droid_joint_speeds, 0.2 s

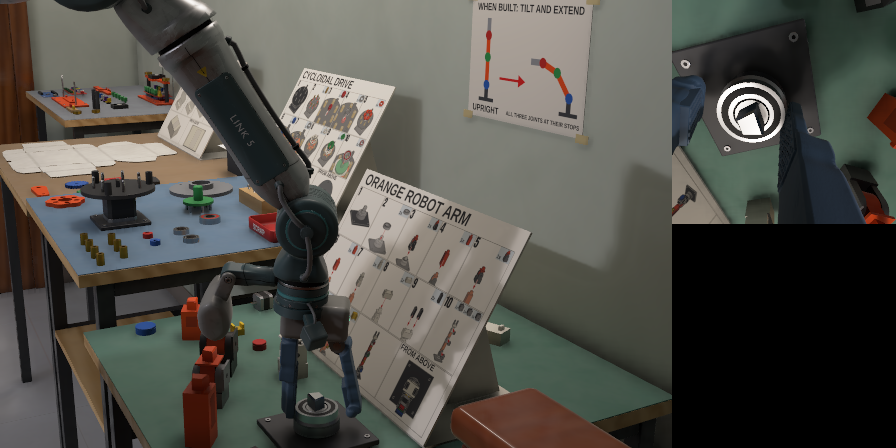R joints 22 78 69 4 36 -86, 616 -221 43, -4 6 -100, -87 48 7, 65. Torso joints 319. Base. Camera 212 -1135 567, 43 86 -27, 89 -45 0

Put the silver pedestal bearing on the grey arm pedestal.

[-0.01, 0.00, 0.00, 0.00, 0.00, 0.01, 0.26, 0.000, 0.000, 0.000, 0.00]
